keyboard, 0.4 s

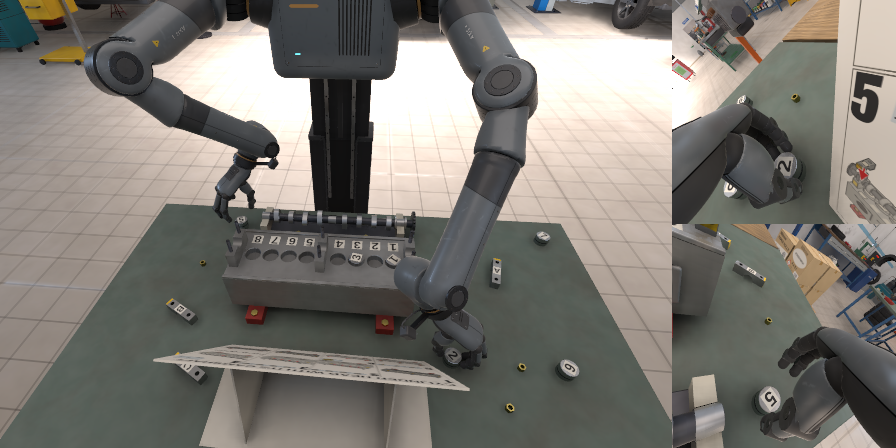R -294 647 734, 1 100 0, -77 0 -64, 60, tips 17 9 123, 27 85 125, 6 85 125, -13 40 67. L 233 684 313, 0 100 0, -93 0 36, 33, tips 17 -22 124, 26 -72 125, 6 -71 125, -13 -40 67. Base. Camera 704, -1 69 72, 100 2 0

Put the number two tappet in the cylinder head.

L> a1 f1 x21 thumb 2 -23 -7 index -1 11 -3 middle 0 9 -4 ring 0 -1 -4
